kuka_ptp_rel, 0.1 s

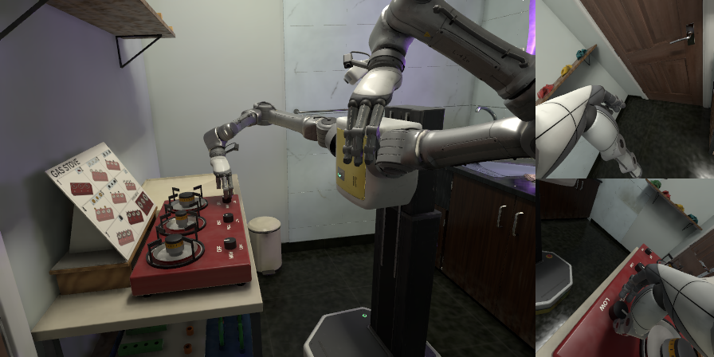R joints 79 79 -75 119 123 -54 -46, 535 -226 115, 0 0 -100, -3 100 0, 41, tips 14 22 134, 26 78 136, 7 79 135, -11 46 62. L joints 110 120 -62 117 -88 111 -120, 342 480 406, 0 0 -100, -71 -70 0, 104, tips 9 10 133, 25 -112 135, 6 -113 135, -11 -113 131. Torso joints 656. Base. Camera 645 1019 535, -21 -94 -28, -97 23 -4

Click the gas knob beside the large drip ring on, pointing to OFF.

R: PTP_REL {A1 0.07, A2 0.14, A3 0.11, A4 0.14, A5 0.09, A6 -0.09, A7 0.09}
R: GRIP(43.6)
R: SET_ring({ring_x 0.0, ring_y -0.6, ring_z 1.4})
